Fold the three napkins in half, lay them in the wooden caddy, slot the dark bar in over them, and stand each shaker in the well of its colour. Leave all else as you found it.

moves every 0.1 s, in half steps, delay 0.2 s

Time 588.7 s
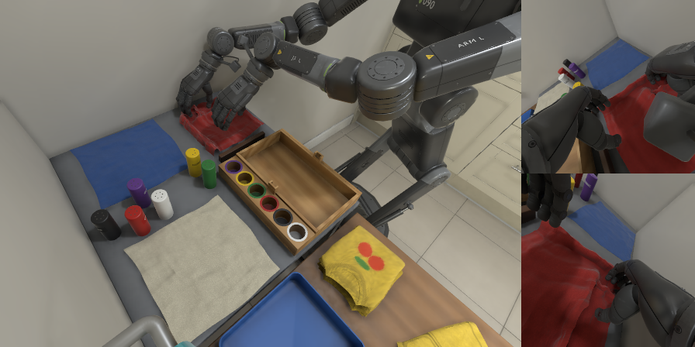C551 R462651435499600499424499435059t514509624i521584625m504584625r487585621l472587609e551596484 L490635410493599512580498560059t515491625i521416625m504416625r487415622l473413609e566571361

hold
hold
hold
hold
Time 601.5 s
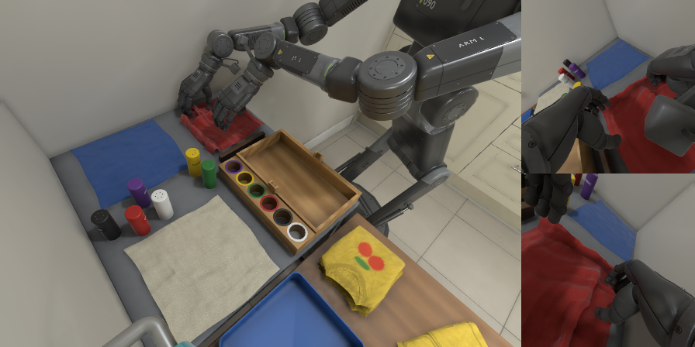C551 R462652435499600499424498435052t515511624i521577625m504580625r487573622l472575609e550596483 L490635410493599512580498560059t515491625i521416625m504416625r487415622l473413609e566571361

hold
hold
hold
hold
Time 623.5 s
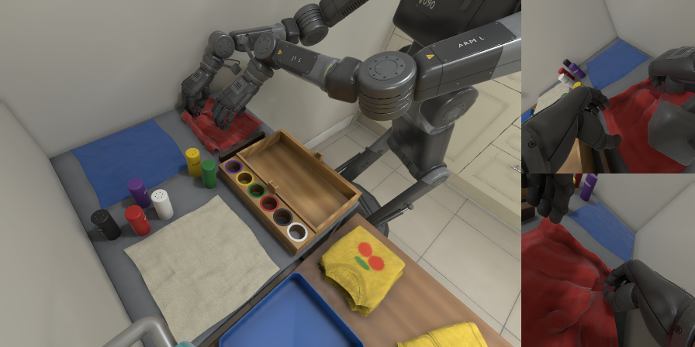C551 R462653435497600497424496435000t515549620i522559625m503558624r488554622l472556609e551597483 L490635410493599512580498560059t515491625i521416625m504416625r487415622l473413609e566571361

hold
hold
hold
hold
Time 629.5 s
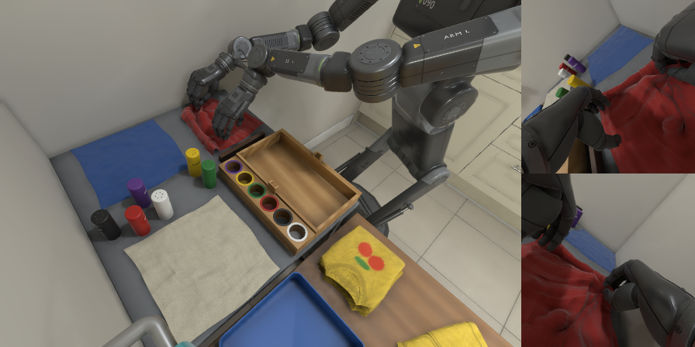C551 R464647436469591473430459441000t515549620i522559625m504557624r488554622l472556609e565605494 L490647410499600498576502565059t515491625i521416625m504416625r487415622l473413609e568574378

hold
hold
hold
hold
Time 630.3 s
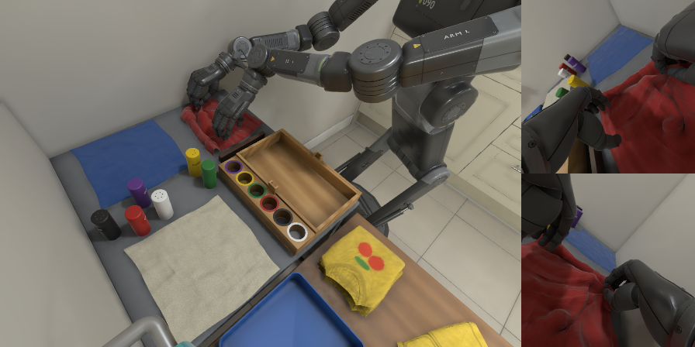C551 R464647436469591473430459441000t515549620i522559625m504557624r488554622l472556609e565605494 L490647410499600499576502565059t515491625i521416625m504416625r487415622l473413609e568574378

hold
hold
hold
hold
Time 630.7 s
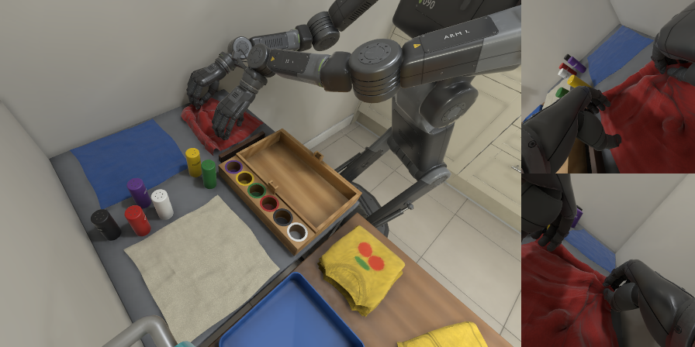C551 R464647436469591473430459441000t515549620i522559625m504557624r488554622l472556609e565605494 L490647410499600499576502565059t515491625i521416625m504416625r487415622l473413609e568574378

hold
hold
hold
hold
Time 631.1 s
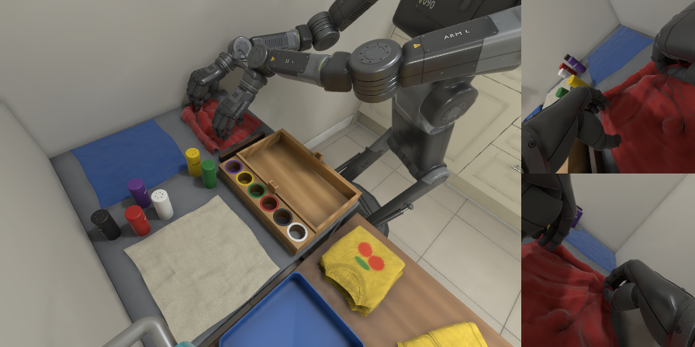C551 R464647436469591473430459441000t515549620i522559625m504557624r488554622l472556609e565605494 L490647410499600499576502565059t515491625i521416625m504416625r487415622l473413609e568574378

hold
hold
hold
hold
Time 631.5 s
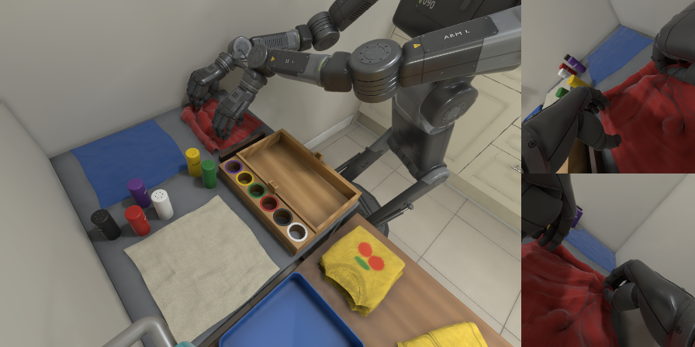C551 R464647436469591473430459441000t515549620i522559625m504557624r488554622l472556609e565605494 L490647410499600499576502565059t515491625i521416625m504416625r487415622l473413609e568574378

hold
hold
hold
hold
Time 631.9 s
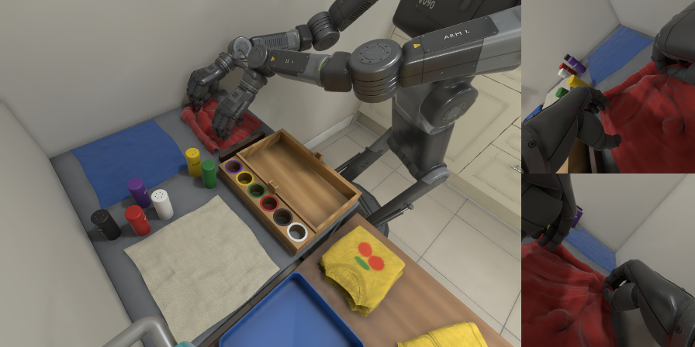C551 R464647436469591473430459441000t515549620i522559625m504557624r488554622l472556609e565605494 L490647410499600499576502565059t515491625i521416625m504416625r487415622l473413609e568574378

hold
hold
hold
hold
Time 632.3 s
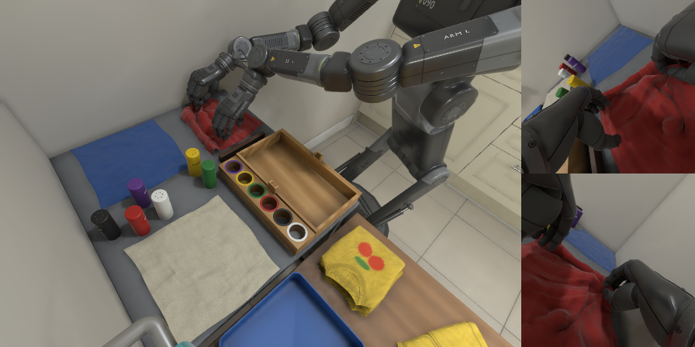C551 R464647436469591473430459441000t515549620i522559625m504557624r488554622l472556609e565605494 L490647410499600499576502565059t515491625i521416625m504416625r487415622l473413609e568574378

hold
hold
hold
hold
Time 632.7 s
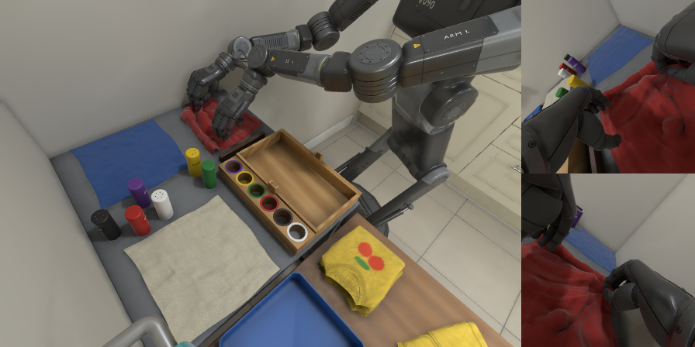C551 R464647436469591473430459441000t515549620i522559625m504557624r488554622l472556609e565605494 L490647410499600499576502565059t515491625i521416625m504416625r487415622l473413609e568574378

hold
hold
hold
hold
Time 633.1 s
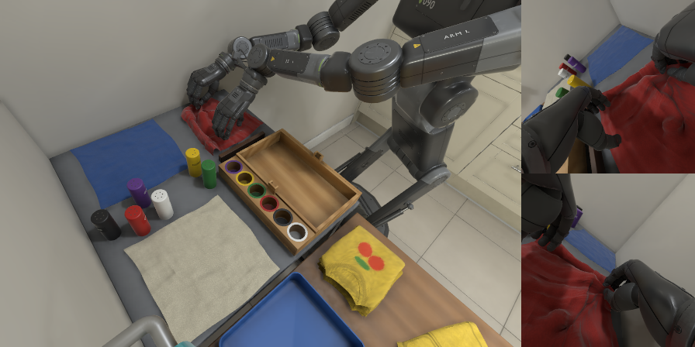C551 R464647436469591473430459441000t515549620i522559625m504557624r488554622l472556609e565605494 L490647410499600499576502565059t515491625i521416625m504416625r487415622l473413609e568574378

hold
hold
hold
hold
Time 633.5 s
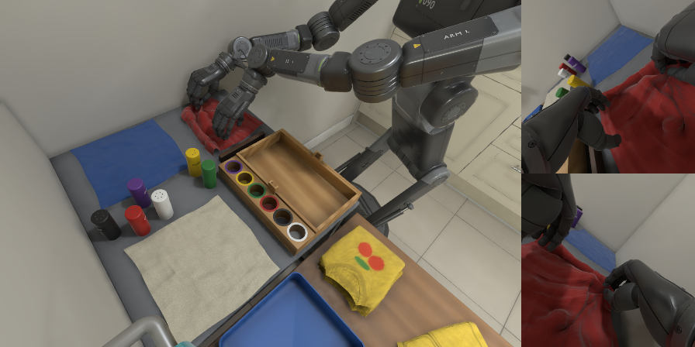C551 R464647436469591473430459441000t515549620i522559625m504557624r488554622l472556609e565605494 L490647410499600499576502565059t515491625i521416625m504416625r487415622l473413609e568574378

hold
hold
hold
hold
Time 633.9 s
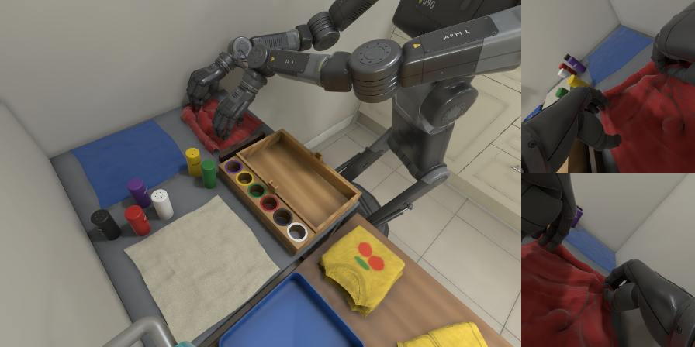C551 R464647436469591473430459441000t515549620i522559625m504557624r488554622l472556609e565605494 L490647410499600499576502565059t515491625i521416625m504416625r487415622l473413609e568574378

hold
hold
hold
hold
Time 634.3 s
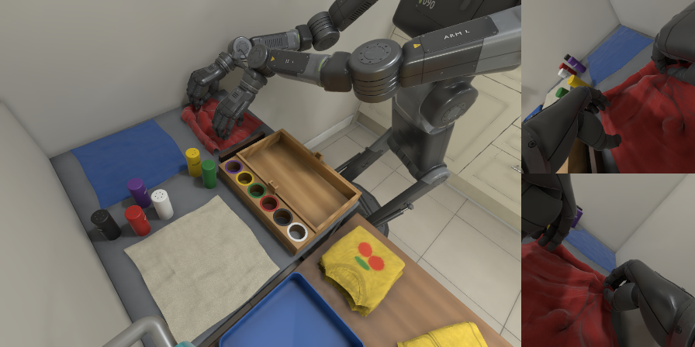C551 R464647436469591473430459441000t515549620i522559625m504557624r488554622l472556609e565605494 L490647410499600499576502565059t515491625i521416625m504416625r487415622l473413609e568574378

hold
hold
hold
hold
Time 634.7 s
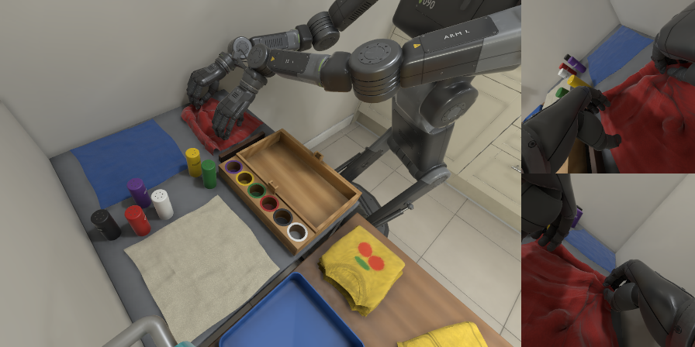C551 R464647436469591473430459441000t515549620i522559625m504557624r488554622l472556609e565605494 L490647410499600499576502565059t515491625i521416625m504416625r487415622l473413609e568574378

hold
R503498499 L503500499
R504500500 L503502499502500501500
R504502500499500502500 L506506499
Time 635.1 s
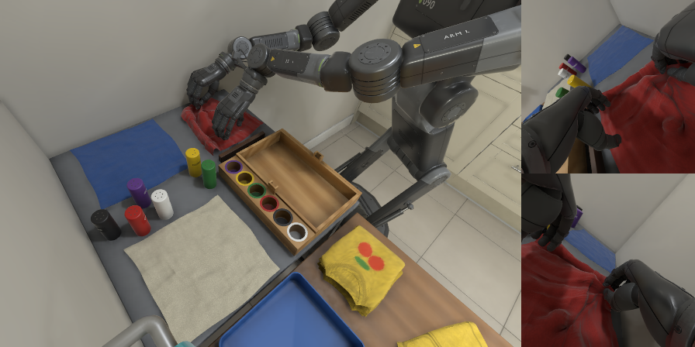C551 R464647436469591473430459441000t515549620i522559625m504557624r488554622l472556609e565605494 L490647410499600499576502565059t515491625i521416625m504416625r487415622l473413609e568574378

R504502500 L506510499
R506502502499500502500 L506512499502502501500
R506502502499500502500 L504512500
R506504502 L504512498503502502500
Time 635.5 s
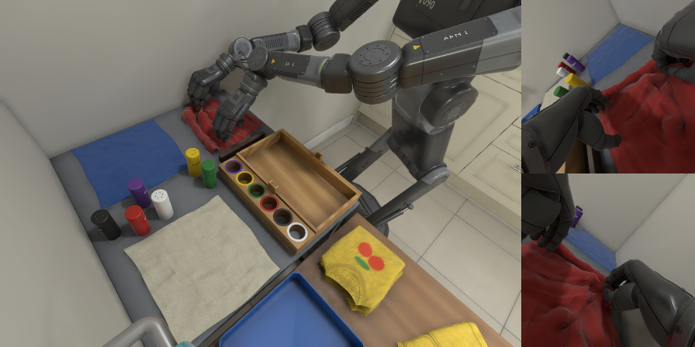C551 R464648437469591473431459441000t515549620i522559625m504557624r488554622l472556609e566605494 L490649410498600499576502565059t515491625i521416625m504416625r487415622l473413609e568575378

R506504502499500502500 L503512499
R506504502498500503500 L504512498
R504502500 L504510500501500503500
R503502502 L506508499
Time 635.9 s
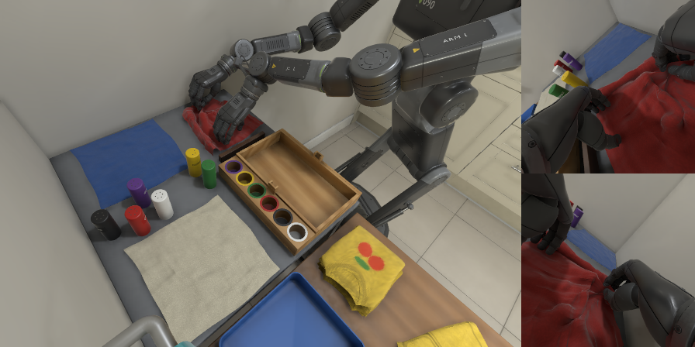C551 R465649437468590472431457441000t515549620i522559625m504557624r488554622l472556609e567605494 L490652410498600501577501564059t515491625i521416625m504416625r487415622l473413609e569576378

L504506498
R503500499
Lt501500500
hold
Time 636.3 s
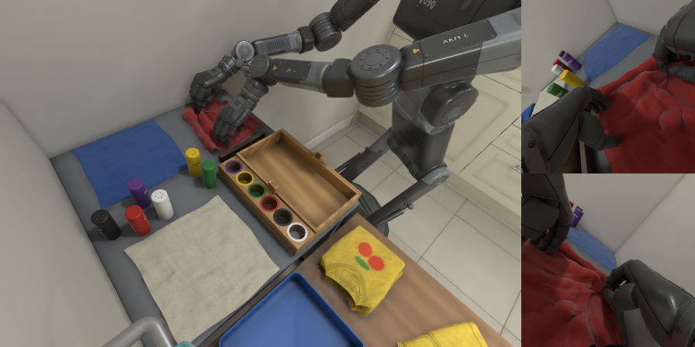C551 R465650438467590471432456442000t515549620i522559625m504557624r488554622l472556609e567606495 L490652410497600501577502564060t514491624i521416625m504416625r487415622l473413609e569577379

hold
Lt501496500i500502500m500501500r500505500l500505500
Lt501490500i500505500m500503500r500507500l500506500
Lt502484499i500508500m500504500
